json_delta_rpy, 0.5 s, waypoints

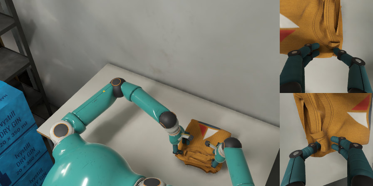R 479 -310 89, 28 33 -90, 94 12 33, 23, tips 0 -21 144, 12 19 145, -12 20 145. L 435 -165 101, 27 -19 -94, -96 -12 -25, 36, tips 0 27 145, 12 -26 146, -12 -26 146. Camera -362 -589 1327, 55 46 -70, 60 -80 -5

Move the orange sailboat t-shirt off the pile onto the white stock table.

{"right": {"position": {"x": 1.0, "y": 0.0, "z": 0.2}, "rotation": {"roll": -2.2, "pitch": 0.1, "yaw": -0.6}, "grip": 0.19, "thumb": {"thumb_x": 0.0, "thumb_y": -0.6, "thumb_z": 1.0}, "index": {"index_x": 0.0, "index_y": -1.1, "index_z": -0.3}, "middle": {"middle_x": 0.0, "middle_y": -0.7, "middle_z": 1.0}}, "left": {"position": {"x": -0.6, "y": 0.5, "z": -11.6}, "rotation": {"roll": 0.4, "pitch": 0.8, "yaw": 0.1}, "grip": 0.29, "thumb": {"thumb_x": 0.0, "thumb_y": 0.0, "thumb_z": -0.1}, "index": {"index_x": 0.0, "index_y": -0.1, "index_z": -0.1}, "middle": {"middle_x": 0.0, "middle_y": -0.4, "middle_z": -0.4}}}
